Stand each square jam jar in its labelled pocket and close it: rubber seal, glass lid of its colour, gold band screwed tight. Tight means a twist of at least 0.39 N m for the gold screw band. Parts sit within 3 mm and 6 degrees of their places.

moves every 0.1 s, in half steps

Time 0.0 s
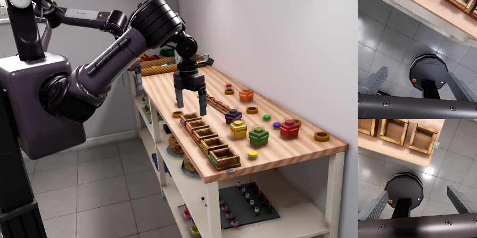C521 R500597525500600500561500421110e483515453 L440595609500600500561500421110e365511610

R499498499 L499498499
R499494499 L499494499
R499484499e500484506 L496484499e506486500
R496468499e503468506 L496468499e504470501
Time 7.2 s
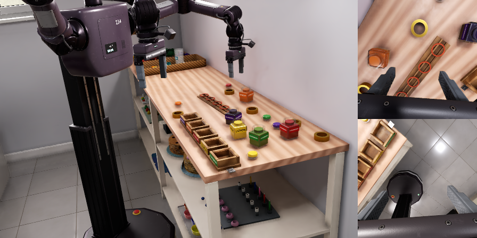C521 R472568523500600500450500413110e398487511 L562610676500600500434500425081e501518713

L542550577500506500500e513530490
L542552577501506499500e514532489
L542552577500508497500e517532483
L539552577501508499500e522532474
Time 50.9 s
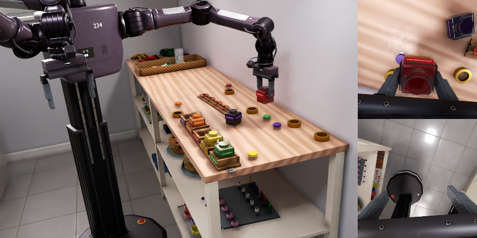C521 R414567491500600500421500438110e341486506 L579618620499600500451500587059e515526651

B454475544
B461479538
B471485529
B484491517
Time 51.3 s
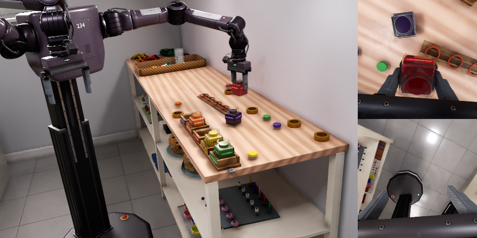C521 R410568502500600500429500429110e337486509 L558618650500600500441500581059e492527671

hold
hold
hold
hold
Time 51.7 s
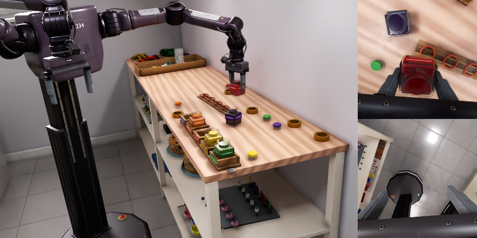C521 R412569502499600500430500429110e337486509 L558619651499600500441499581059e490527673

hold
hold
hold
hold
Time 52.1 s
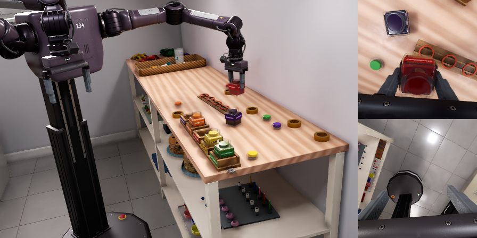C521 R410568503500600500430500429110e336486509 L557618652500600500440500580059e490527674

hold
hold
L476494473500504500500
L453492445500508500500
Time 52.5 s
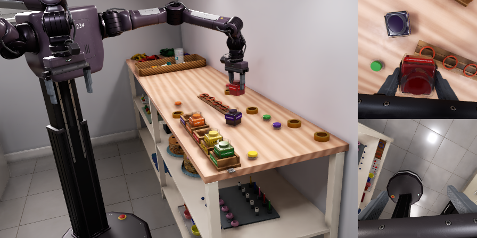C521 R411568503499600500430500429110e336486509 L556619649499600500441499581059e489526675

L441490426499512499500
L437490416499512499500
L435492412500512500500
L438496414501514501500
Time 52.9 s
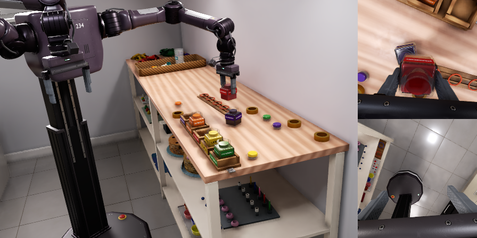C521 R410568503500600500430500429110e336486509 L543618632500600500449500586059e489526677

L438496414499514501500e510494470
L437494416499512501500e510490470
L436492417500512500500e511492463
L436492417500514500500e512494453
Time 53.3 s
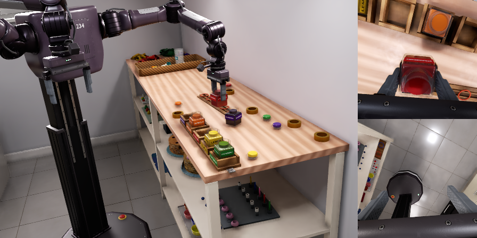C521 R411568503499600500430500429110e336486509 L530618613499600500458500591059e490525671

L435496414500514500500
L438506414500514500500
L443526421500512500500
L451544433499512499500
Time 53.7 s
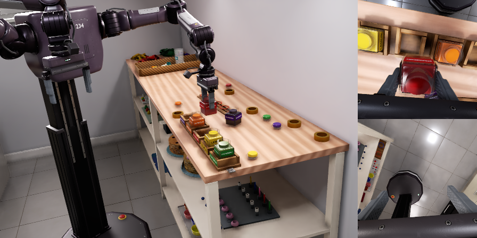C521 R410568503500600500430500429110e336486509 L517620594500600501467499595059e493525659

L467560456497512500500
L481564479499510501500
L490540496500506500500
hold
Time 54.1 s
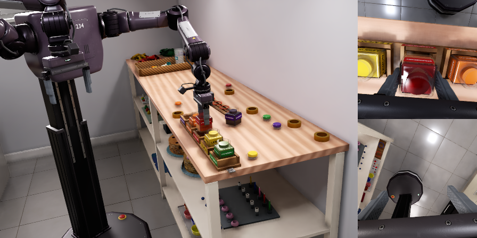C521 R411568502500600500430500429110e336486509 L512633588499600500474500597059e494530652

hold
L499494501
L499496501
L501504501
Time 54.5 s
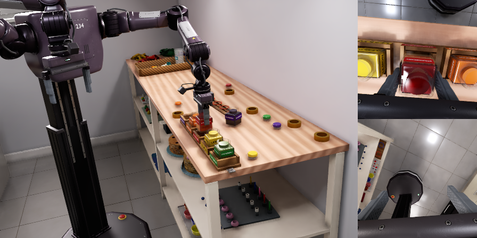C521 R410568503500600500430500429110e336486509 L512633588499600500475500597059e494530652

L501512501
L500520503
L497526503e500508483
L496530501
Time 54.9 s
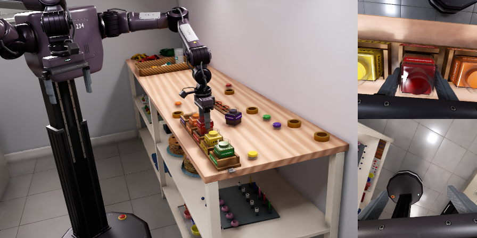C521 R410568503500600500430500429110e336486509 L513638588499600500475500597059e493532650

L499528501
L499520501
L497510503500500500514
hold
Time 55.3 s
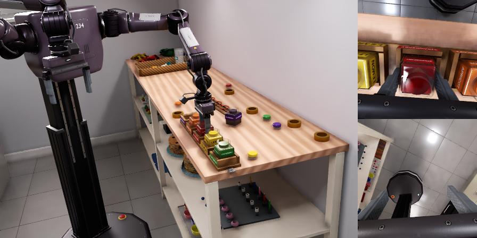C521 R410568503500600500430500429110e336486509 L513643588499600500474500597059e493534649

hold
hold
hold
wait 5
L499500501
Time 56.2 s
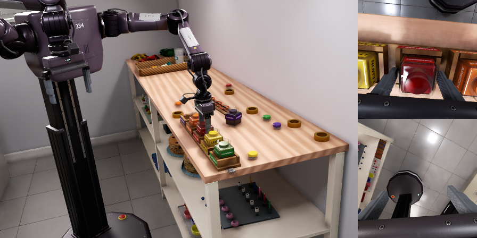C521 R410568503500600500430500429110e336486509 L513643588499600500474500597073e493534649

hold
L499500501
hold
hold
L497466503
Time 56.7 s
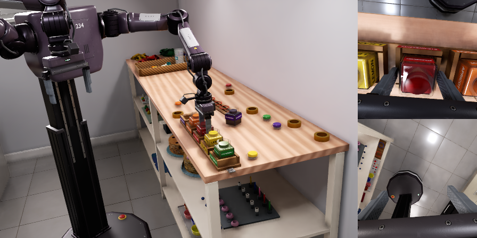C521 R410568503500600500430500429110e336486509 L513643588499600500474500597073e493535649

L499434504500498500508
L507424510500494500500
L517434522500490500500
L536456543500482500500
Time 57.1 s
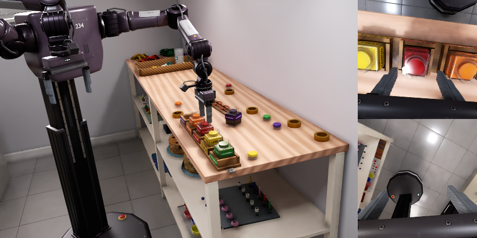C521 R410568503500600500430500429110e336486509 L515629591500600500470500596077e493529655

L554478562500476500500
L563494570500472500500e496496530
L562502571500472500500e496498521
L562502571501472499500
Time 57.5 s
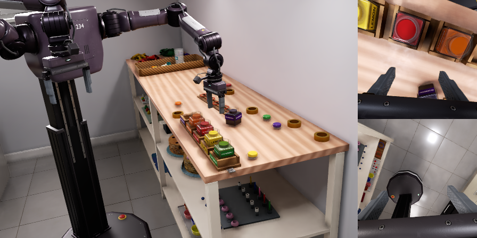C521 R411568503500600500430500429110e336486509 L528627605499600499452500588081e492528663

L560504570501472499500
L560506570500472500500
L560506567500474500500
L553508560500476500500
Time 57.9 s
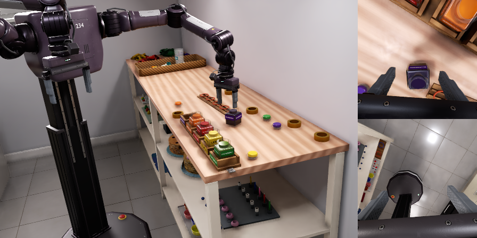C521 R410568503500600500430500429110e336486509 L543629620499600500434500575081e492530666

L542508549501480499500
L523504528501488499500
hold
hold
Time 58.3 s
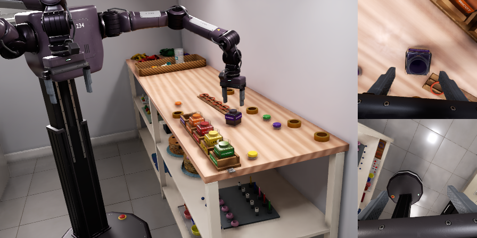C521 R411568503500600500430500429110e336486509 L549630627499600500427499569081e492531665

hold
L496498501
hold
L496506501
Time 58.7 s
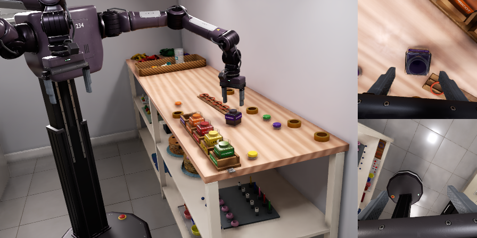C521 R410568503500600500430500429110e336486509 L549630627499600500427500569081e492531666

L494520500
L493534499
L494540497
L496544499
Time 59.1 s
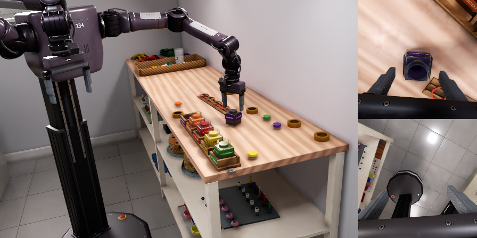C521 R410568503500600500430500429110e336486509 L548637627499600500427499569081e492534663

L496544501
L496538501
L497524500
L497512500
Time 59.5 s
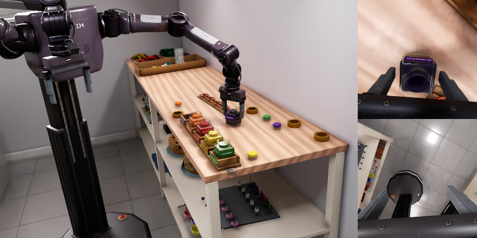C521 R411568503500600500430500429110e336486509 L548646627499600500427499569081e492539660

L496504501
hold
hold
L497496500500498500460
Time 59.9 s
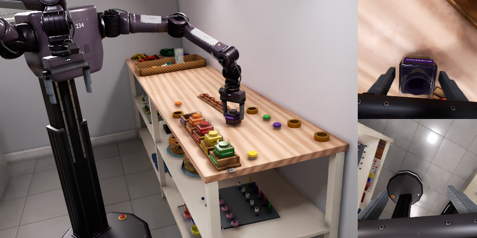C521 R410568503500600500430500429110e336486509 L548647627499600500427499569081e492539660

L497496500500498500460
L496498501500500500460
L496498501
hold
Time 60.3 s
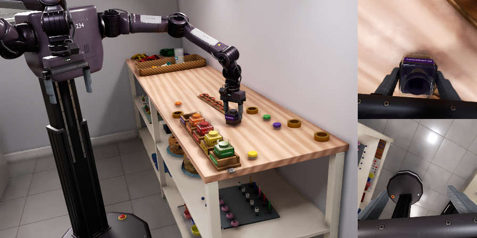C521 R411568503500600500430500429110e336486509 L548647627499600500427499568059e492539660

L497496500499500499460
L497496500499500499490
L497496500500500500490
L497496500500500500490
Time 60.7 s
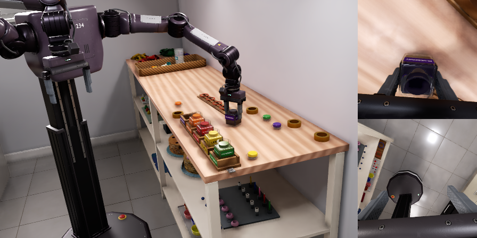C521 R411568503500600500430500429110e336486509 L548647627499600500427499568059e492539660

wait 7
L496494499
hold
hold
hold
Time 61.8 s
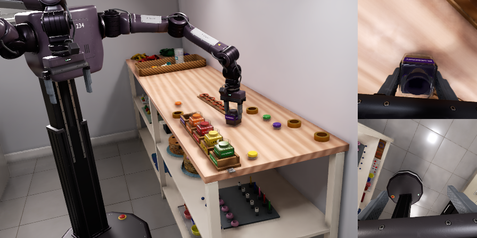C521 R411568503500600500430500429110e336486509 L548647627499600500427500568059e492539660

L490464502501502499500e501476507
L482434504501506499500
L455428512500516500500
L425442519499526501500
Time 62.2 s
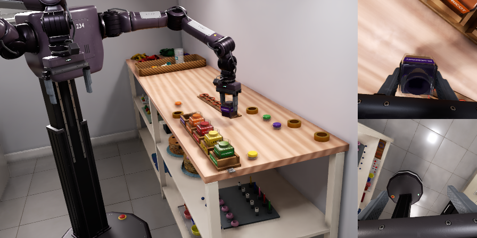C521 R411568503500600500430500429110e336486509 L542635628500600500433500575059e491532669

L407460524500528500500
L403476525500528500500
L403486525499530501500
L401490524499530501500
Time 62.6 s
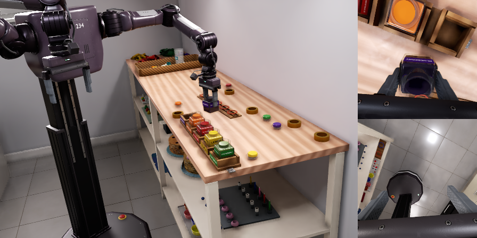C521 R410568503500600500430500429110e336486509 L521631634500600500452500588059e483530688

L400492525501528501500
L403496525501528501500
L414506522500526500500
L431514516500522500500
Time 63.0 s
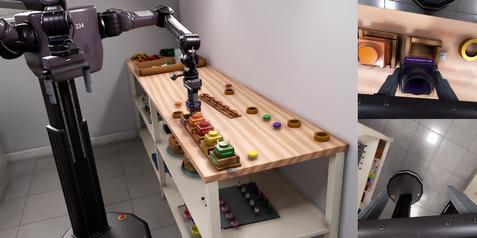C521 R410568503500600500430500429110e336486509 L502631639500600500471500596059e475531700

L460510509499512501500
L486502503499504501500
hold
hold
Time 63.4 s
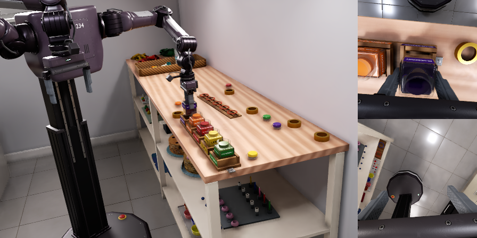C521 R411568503499600500430500429110e337486509 L499633640499600500474500597059e473532702

hold
hold
L500502500
L500512500
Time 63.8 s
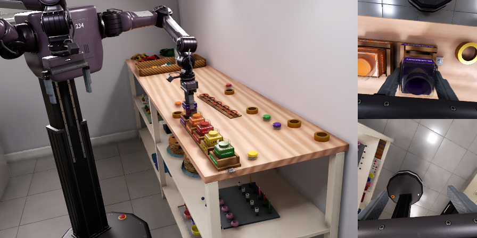C521 R410568503500600500430500429110e337486509 L499634640499600500474500597059e473532702

L500522500
L499528501
L497530500
L497528500
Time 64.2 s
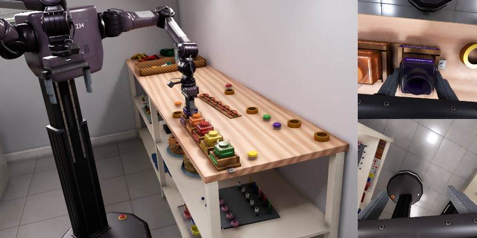C521 R411568503500600500430500429110e337486509 L499641640499600500474500597059e475532699

L497518500
L497508500501500499514
L497502500
hold
